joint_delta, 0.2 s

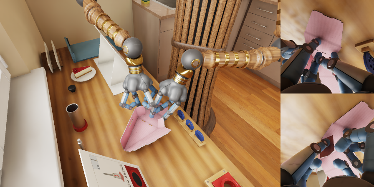R joints 54 60 -118 109 42 -60 8, 594 -114 42, 26 22 -94, 42 85 31, 18, tips 0 -3 180, 35 0 132, 0 35 132, -34 0 133. L joints 58 29 -109 108 17 -69 19, 572 -28 27, 38 -29 -88, -68 56 -48, 0, tips 0 -29 160, 32 -5 189, -1 -37 190, -33 -4 190. Torso joints 547. Base. Camera 1064 135 646, -64 -34 -69, -44 90 -4

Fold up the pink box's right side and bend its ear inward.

R468522516467567517452496t500504498i500500500m500500500r500500500 L492497502488496499499500t500499499i513511502m500502500r498505500 T501 B500500500
